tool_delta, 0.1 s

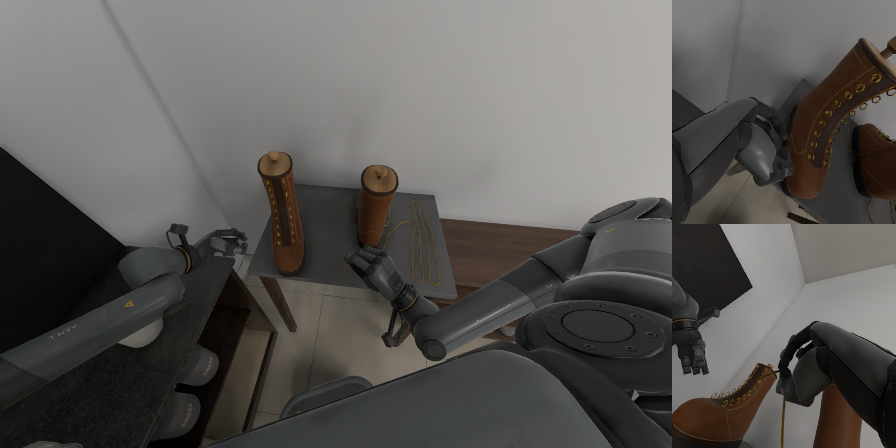R 29 458 283, -73 20 65, -18 -98 10, 0, tips 17 39 108, 24 50 109, 6 45 65, -13 42 58. L -244 505 358, 84 47 27, 46 -38 -80, 3, tips 17 -33 107, 25 -60 109, 6 -44 75, -13 -40 67. Base. Camera 630, 0 76 65, 100 0 0

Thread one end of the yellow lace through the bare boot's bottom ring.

R511505518503485510500t501505498i500495497m500500500r500499501 L500500500500500500501t500500500i500500500m500500500r500500500 B500500500
